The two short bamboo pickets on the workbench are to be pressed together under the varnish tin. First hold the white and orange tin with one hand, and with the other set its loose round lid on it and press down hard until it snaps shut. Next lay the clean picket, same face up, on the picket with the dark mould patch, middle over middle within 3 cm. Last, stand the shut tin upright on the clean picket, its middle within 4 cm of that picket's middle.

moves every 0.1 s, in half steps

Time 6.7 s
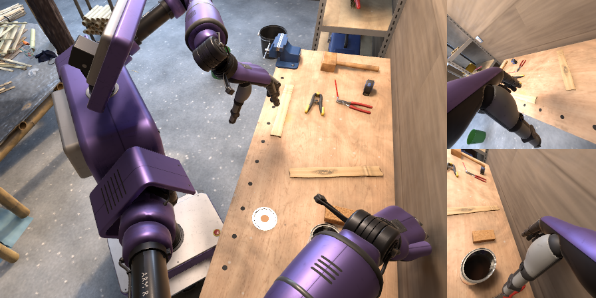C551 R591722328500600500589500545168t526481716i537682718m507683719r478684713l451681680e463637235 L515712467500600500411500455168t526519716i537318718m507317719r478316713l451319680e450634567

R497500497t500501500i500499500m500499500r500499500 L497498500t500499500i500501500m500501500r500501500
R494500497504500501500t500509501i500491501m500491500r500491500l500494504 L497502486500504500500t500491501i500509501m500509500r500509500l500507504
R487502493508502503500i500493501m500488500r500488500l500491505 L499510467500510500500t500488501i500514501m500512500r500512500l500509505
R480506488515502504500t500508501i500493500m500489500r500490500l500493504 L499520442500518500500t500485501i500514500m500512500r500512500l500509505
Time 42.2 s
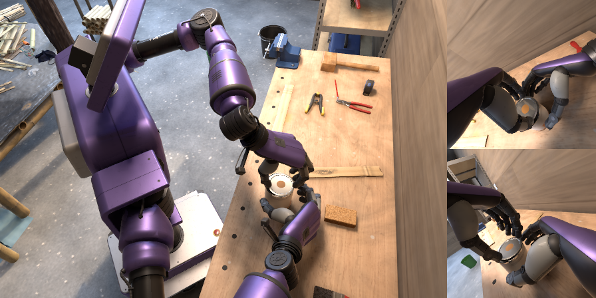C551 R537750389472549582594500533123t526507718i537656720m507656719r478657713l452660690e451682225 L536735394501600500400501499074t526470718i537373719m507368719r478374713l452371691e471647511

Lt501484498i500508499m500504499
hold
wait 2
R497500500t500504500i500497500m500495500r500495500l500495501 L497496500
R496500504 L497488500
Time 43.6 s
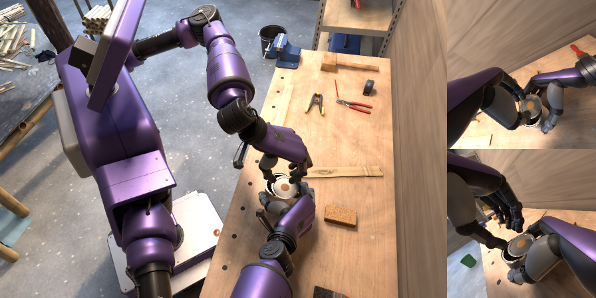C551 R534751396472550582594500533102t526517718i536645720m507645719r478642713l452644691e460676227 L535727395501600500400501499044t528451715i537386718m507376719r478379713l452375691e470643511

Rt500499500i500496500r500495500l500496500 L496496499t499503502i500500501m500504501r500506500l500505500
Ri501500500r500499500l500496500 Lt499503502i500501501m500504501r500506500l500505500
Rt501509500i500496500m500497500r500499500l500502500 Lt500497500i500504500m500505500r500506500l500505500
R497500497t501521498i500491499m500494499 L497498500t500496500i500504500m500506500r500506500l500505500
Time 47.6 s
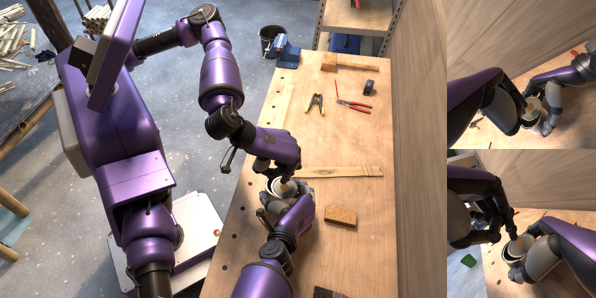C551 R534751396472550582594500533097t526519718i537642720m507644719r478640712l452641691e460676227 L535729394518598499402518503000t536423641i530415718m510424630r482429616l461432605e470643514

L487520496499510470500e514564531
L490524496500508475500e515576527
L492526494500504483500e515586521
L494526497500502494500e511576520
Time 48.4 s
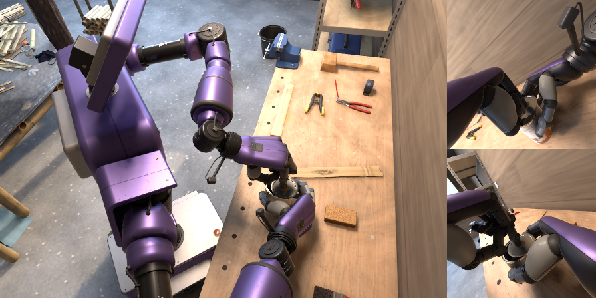C551 R534751396472551582594500533097t526519718i537642720m507644719r478640712l452641691e460676227 L535735393535594496407535508000t536423641i530415718m510424630r482429616l461432605e474664518

hold
L494506503e500522520
L490506507i500501500e501538524
L489506508i500502499e501544524
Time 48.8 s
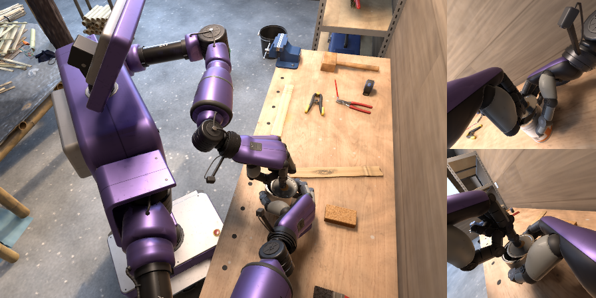C551 R534751396472550582594500533097t526519718i537642720m507644719r478640712l452641691e461676227 L534736394535594496407535508000t536423641i530414719m510424630r482429616l461432605e474667519

L489504508i500503499e500538525
L489504508e498522524
L487504507e498516521
L486506508
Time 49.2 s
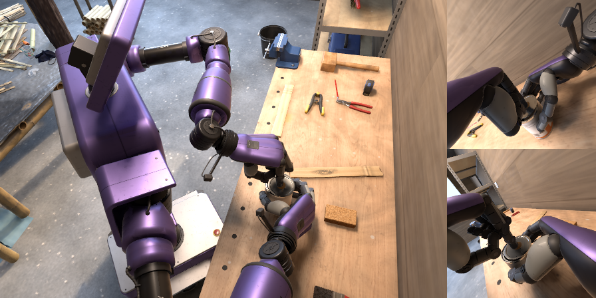C551 R534751396472550582594500533097t526519718i537642720m507644719r478640712l452641691e460676227 L532736396535594496407535508000t536423641i530415718m510424630r482429616l461432605e474671521

L489504508
L491504506
hold
Li500503499
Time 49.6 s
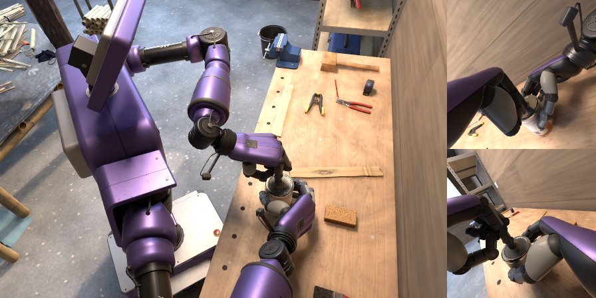C551 R534751396472550582594500533097t526519718i537642720m507644719r478640712l452641691e460676227 L531736397535594496407535508000t536423641i530415718m510424630r482429616l461432605e474671522

hold
hold
L496504501
L494504503
Li500504499
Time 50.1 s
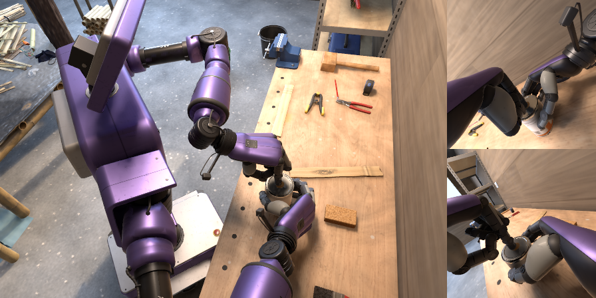C551 R534751396472550582594500533097t526519718i537642720m507644719r478640712l452641691e460676227 L530736397535594496407535508000t536423641i530415718m510424630r482429616l461432605e474671522

hold
hold
L497512500
Ri498485498m501491498r501496500 L497518500i500505498
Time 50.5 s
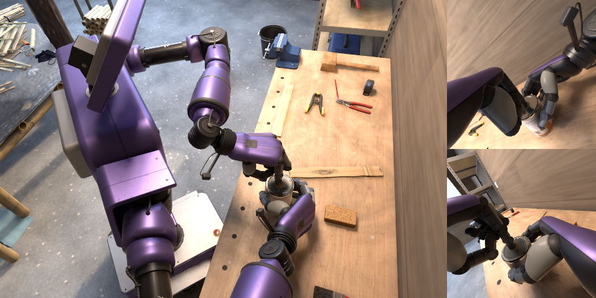C551 R534751396472550582594500533097t526519718i537642720m507644719r478640712l452641691e460676227 L531735397535594496407535508000t536423641i530416718m510424630r482429616l461432605e474671522

L497524500e500530514
L499530499i501506498e500544514
L497536500i501507498e498552516
L499540499e498552513
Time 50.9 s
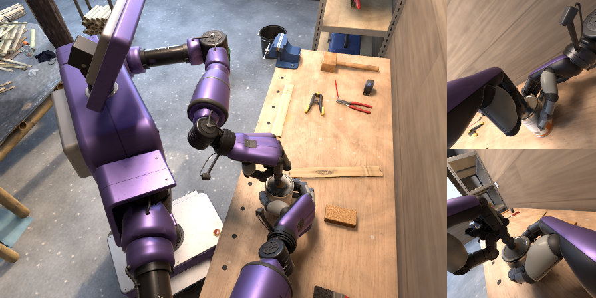C551 R534751396472551581594500533097t526519718i536642719m507644719r478640713l452641691e461676227 L531736397536593495407536507000t536423641i530417718m510424630r482429616l461432605e474676523

L499542499i500504498e498542513
L497544497i500503499e498532510
L499542499i500502499
Li500503499
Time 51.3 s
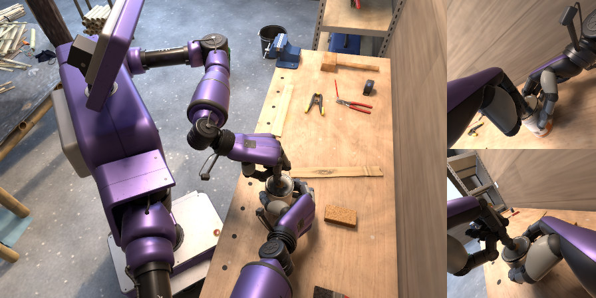C551 R534751396472551581594500533097t526520718i536642719m507644719r478640713l452641691e461676227 L530736397537593495407537507000t536423641i530417718m510424630r482429616l461432605e474679523

Li500502499
Li500503499
Li500502499
hold
L499544499i500502500
L499558499
L499572499i499500500e497558511
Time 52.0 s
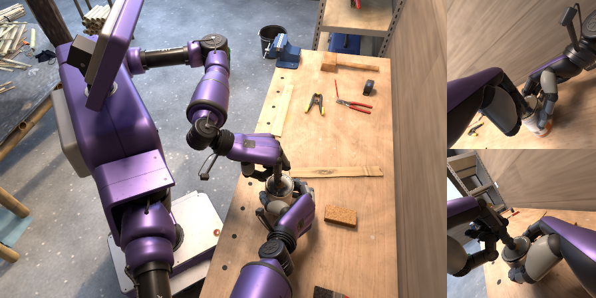C551 R534751396472551581594500533097t526520718i536643719m507644719r478640713l452641691e461676227 L530736397538592494408538507000t536423641i530414719m510424630r482429616l461432605e474679523

L501576499i500503499e497560508
R503502497 L504502499501500501500i500505498e497498517
Li501506498
hold
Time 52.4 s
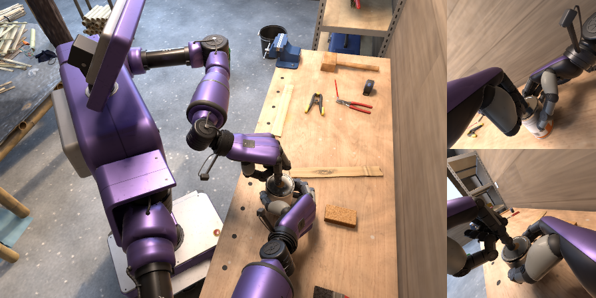C551 R535751396472551581594500533097t527520718i536642719m507644719r478640713l452641691e461676227 L531735397539592494408540506000t537423641i530419717m510424630r482429616l461432605e474680524

Li500499501
Li500501500
L499498499i500499500
L497486500503500506500
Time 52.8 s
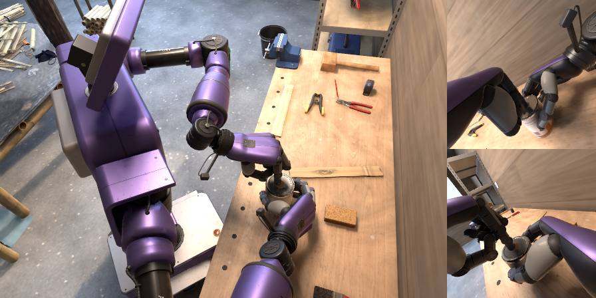C551 R535751396472551581594500533097t527520718i536642719m507644719r478640713l452641691e461676227 L530735397538592495408538507000t537423641i530418717m510424630r482429616l461432605e474680523

L496474501503500509500i500499500
L494466503504500513500e498472513
L494468503505500514500i500501500e497450514
L494474500504502513500i500499501e496452513
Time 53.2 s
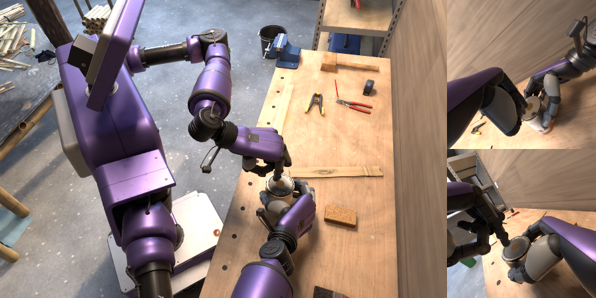C551 R535751396472551581594500533097t527520718i536642719m507644719r478640713l452641691e461676227 L529729398529596497405529508000t537423641i530417718m510424630r482429616l461432605e474672523

L496480499i500500501e496470515
L496494501501500501500
L499498501500500500500
hold
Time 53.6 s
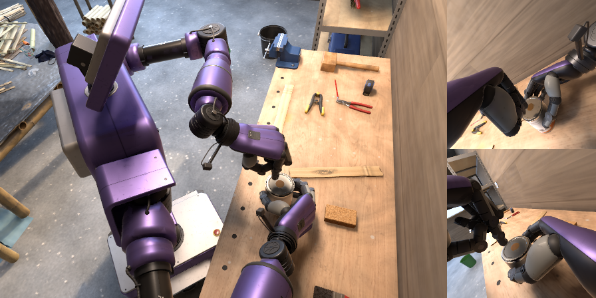C551 R535751396472551581594500533097t527520718i536642719m507644719r478640713l452641691e461676227 L529728398526596498404526509000t536424641i531420717m510424630r482429616l461432605e474667523

Rt500530496i500484498m500491499
hold
hold
L499500499
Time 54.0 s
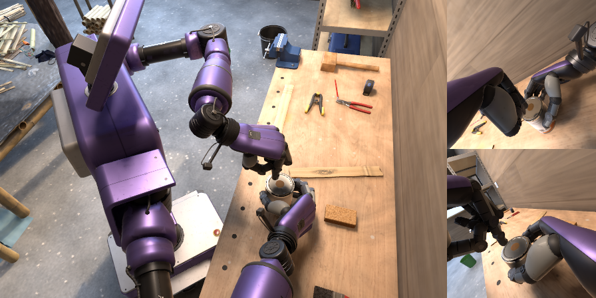C551 R535751396472551581594500533097t527519718i537642719m507644719r478640713l452641691e461675227 L529728398527596498404527509000t536424641i531420717m510424630r482429616l461432605e473667523

hold
hold
Rt499524497i499488499m500493499r500497500 L493484513e494476528
Rt500509500i500495500m500497500r500499500 L488466525e485438542
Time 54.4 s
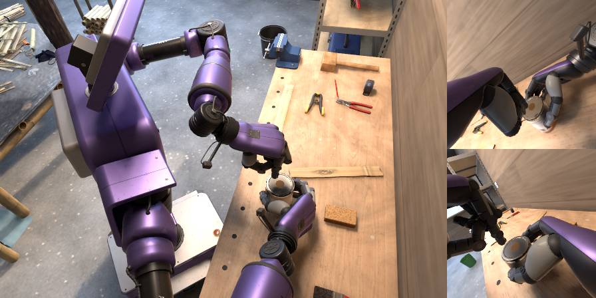C551 R535751396472551581594500533097t527519718i537642719m507644719r478640713l452641691e461675227 L529726400527596498404527509000t536424641i531420717m510424630r482429616l461432605e473664524

Rt500499500i500501500m500501500r500501500l500501500 L484448535e477412551
Rt500498500i500502500m500502500r500502500l500502500 L483442539e474422553
Rt500497500i500503500m500503500r500503500l500504500 L484450532e474432545
Rt500497500i500504500m500504500r500504500l500505500 L487466524e477446534
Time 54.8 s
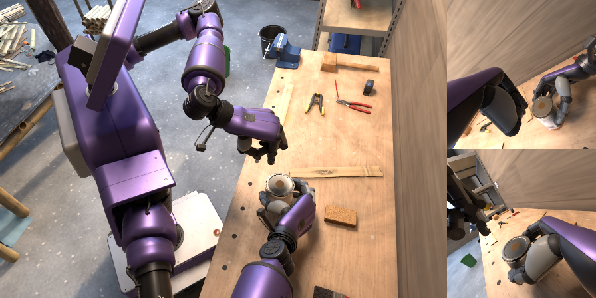C551 R534751396471550582594500533103t527516718i537645719m507646719r478642713l452644691e461676227 L525715408528596497404528509000t536424641i531420717m510424630r482429616l461432605e468645532

Rt500490500i500511500m500511500r500515500l501512500 L493482513e486472522
Rt500490500i500512500r500516500l501513499
Rm500508500r500512500
Rl500504499
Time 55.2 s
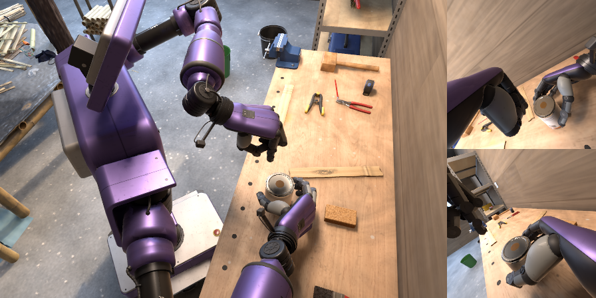C551 R535751396472550582594500533125t527506718i537657719m507657719r478658713l452657690e461676227 L525714409527596498404527509000t536424641i531420717m510424630r482429616l461432605e466640533

R497500494l500503499
Rl499503499
R502496487t500510500i500491500m500491500r500492500l500489501 L496496510500498500500
R507490470t500513500i500487500m500488500r500488500l500484501 L491492528
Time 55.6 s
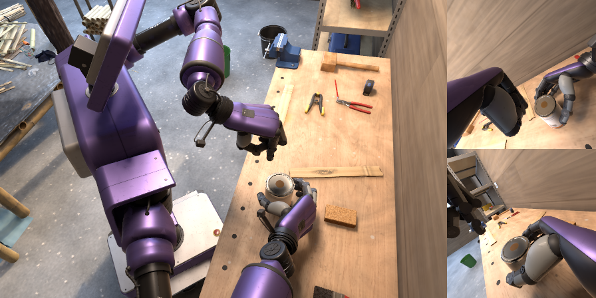C551 R535751394472550582594500533116t527510718i537652719m507653719r478654713l452652691e460676227 L525714411527596498404527508000t536424641i531420717m510424630r482429616l461432605e466640534

R513478451t500512500i500487500m500488500r500488500l500485501 L484488552500498500500
R519466434t500511500i500488500m500488500r500488500l500488500 L476486573500496503500e476504582
R522448431t500510500i500499500m500488500r500488500l500488500 L475484589500496503500e468504596
R518424444t500510500i500503500m500488500r500488500l500488500 L473484599501494504500e460504603
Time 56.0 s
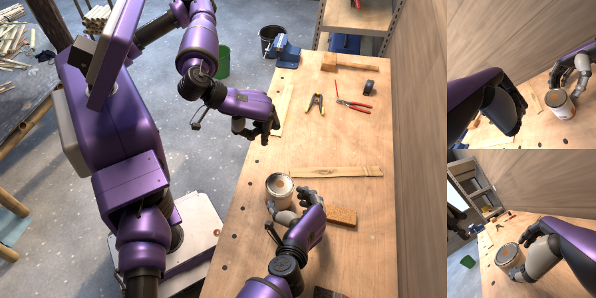C551 R540742381472550582595500532088t527525718i537642719m507637719r478638713l452634691e445680224 L520711428527596498404527505000t536424641i531420717m510424630r482429616l461432605e461638548

R510406465t500509500m500488500r500488500l500488500 L472484603e453504604
R504396485t500510500m500488500r500488500l500488500 L470482604503494506500e449506603
R500394506500498500500t500510500m500488500r500488500l500495500 L472480603503492506500e446510603
R500396523500498500500t500510500m500489500r500488500l500496500 L472482603503492506500e441510597
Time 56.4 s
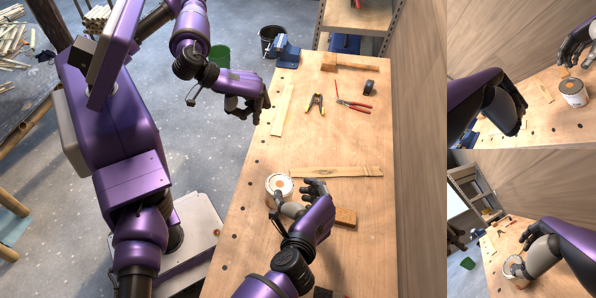C551 R541719378473552581595501531070t527537718i537645719m507622719r478623713l452623691e438675223 L515707451526597498403526501000t536424641i531420717m510424630r482429616l461432605e450638570

R505410542497500500500t500510500m500495500r500495500e578476508 L475484600503494506500e437510590
R512430558496502499500t499504500i500499500m500501500r500502500l500504500e604486513 L476486590503494506500e438512580
R517446570494502497500t500504499i500494500m500499500r500507500l500507500e623486520 L478484583503494506500
R520462575493504498500t500502500i500496500m500498500r500497500l500499500e637486529 L478484580504494504500
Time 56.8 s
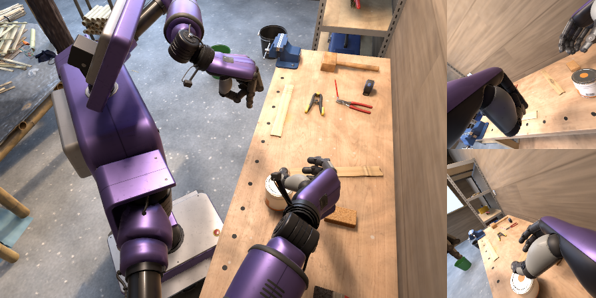C551 R545706391475558577596503529060t527544717i537642719m507619719r478624713l452627691e450669225 L510704471524597499403524497000t536424641i531420717m510424630r482429616l461432605e436638588

R520472581490506498500t500503500i500490500r500495500e649504536 L476484582504494504500
R520482584492506497500i500488500l500495500 L476484582
R524488580493508496500t500503500i500488500m500499500l500498500 L481484578501496504500
R522496577492508497500i500488500 L479486576501494504500
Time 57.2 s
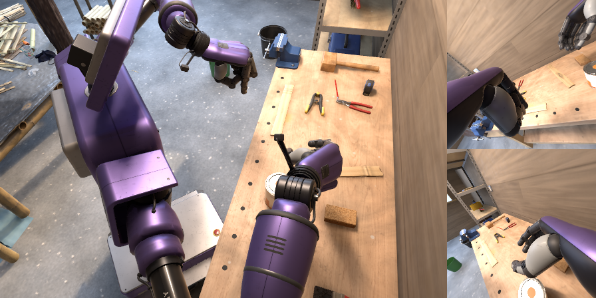C551 R551704408479565573597506523049t527547718i537629719m507616719r478618713l452621691e477671232 L505701489523597500403523495000t536424641i531420717m510424630r482429616l461432605e421640602

R523496578490508496500i500488500 L479484576501494504500
R523498578490508496500t500499500i500493500 L478484575503494503500e431520550
R523500578489506497500t500511498i499498499m500497499e643532598 L478486575e427518546
R522504579489506497500t499500500i500497500m500500501e637518606 L479484576501496504500e427522543
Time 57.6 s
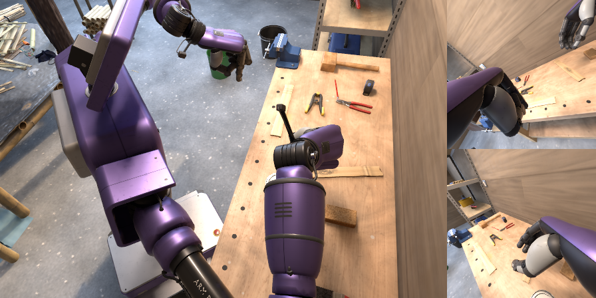C551 R558705424483572568598507516039t527552717i537620719m507615719r478617713l452621691e505678248 L501698506522597502403522492000t536424641i531420717m510424630r482429616l461432605e404642613

R522502582489506497500t500504499i500496500m500499500e629510615 L479482579500494503500e427526540
R520506584486508497500t500494501i500499501m500502501 L478484580500494503500e427528537
R519508582486508497500i500498500m500501500 L476484579500494503500
R516510582486508497500i500499500 L478486577
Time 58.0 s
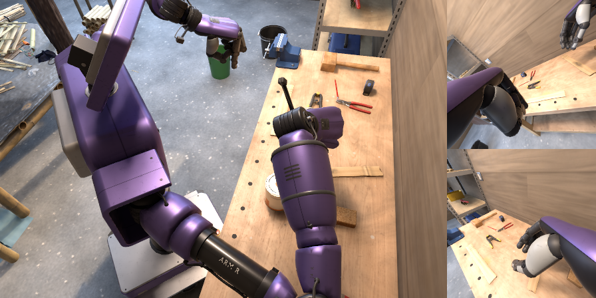C551 R563707442487579560599508510042t526548717i537617719m507616719r478617713l452621691e529678271 L496695524521598502403521488000t536424641i531420717m510424630r482429616l461432605e386646622

R514512584486508497500 L478486577501496501500
R512514586486508497500 L478484580501494501500
R507518588485510496500e570490647 L478482583500494503500e433524517
R503520589482510496500e560486651 L476484585500494503500e432522513
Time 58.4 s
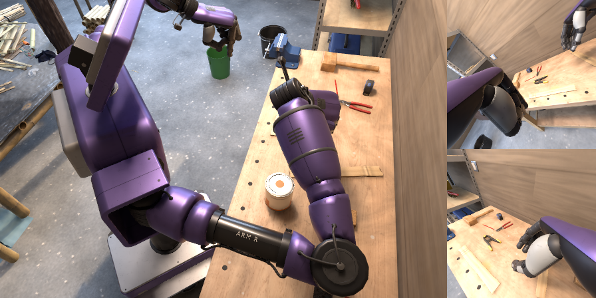C551 R567711460492586551600509502042t526548718i537616719m507616719r478617713l452621691e546676299 L492692543519598503403519485000t536424641i531420717m510424630r482429616l461432605e367651627

R499524591482510496500e549470648 L475482583501494501500e439524512
R495528592483510497500e535442645 L475482586501494501500e442524509
R493528590482510496500 L476482587500494503500
R489532586482512496500e514444652 L476484582
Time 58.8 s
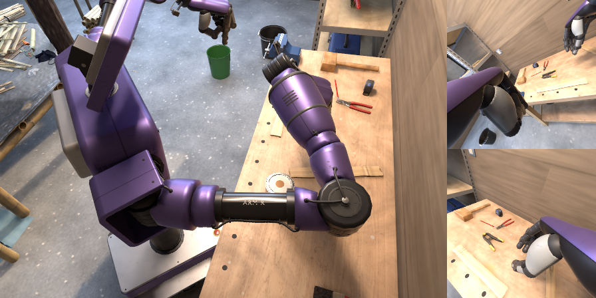C551 R567718479495592538599508493042t526548718i537616719m507616719r478617713l452621691e554666330 L487688562518598503403518482000t536424641i531420717m510424630r482429616l461432605e350656629

R485536587482512496500e504446650 L479486573500496500500
R482536587482510496500e498478653 L481488561501494499500
R476542585482510496500e489496661 L485490545503494500500
R475544586482512496500 L491492528
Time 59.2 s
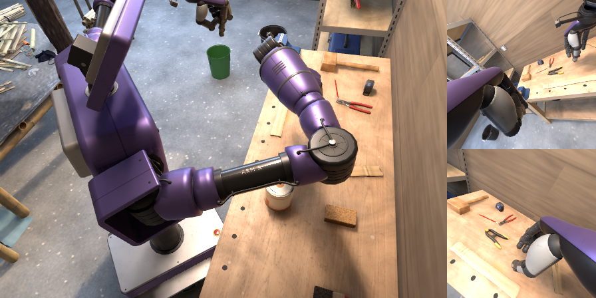C551 R564727497498597523598506483042t526548718i537616719m507616719r478617713l452621691e553656362 L484687575517598503404517479000t536424641i531420717m510424630r482429616l461432605e339659629

R473548585482510496500 L494496511
R473548585483510494500
R473544582485510493500e456522641
R473544579486508494500e449522634
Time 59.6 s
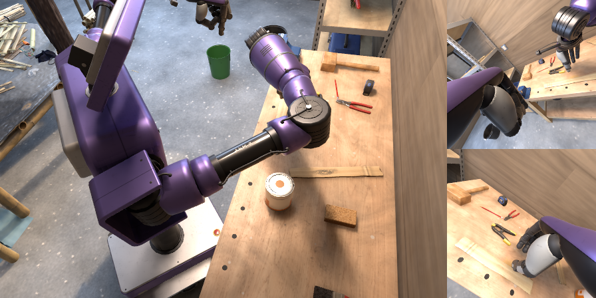C551 R560738514500600507596502474042t526548718i537616719m507616719r478617713l452621691e545658394 L483687576517598504404517479000t536424641i531420717m510424630r482429616l461432605e339659629

R475546575487508496500e445530624
R479550565489508494500e446546608 Le520506503
R484552544494504494500e462558576
R491542520e485548534
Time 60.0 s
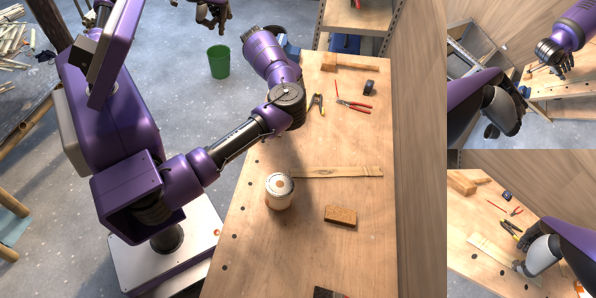C551 R556748526501600496595498468042t527548718i537616719m507616719r478617713l452621691e534664418 L484687576517598504404517479000t536424641i531420717m510424630r482429616l461432605e339660629

R494528500
R497512494506498497500
hold
R497500500
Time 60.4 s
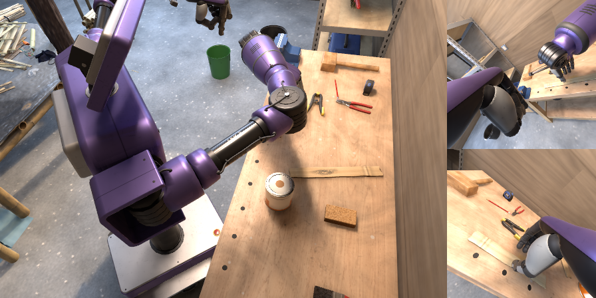C551 R556751526502600499595497469042t527548718i537616719m507616719r478617713l452621691e534667417 L483686576517598504404518479000t536424641i531420717m510424630r482429616l461432605e339660629

hold
hold
hold
L497496497
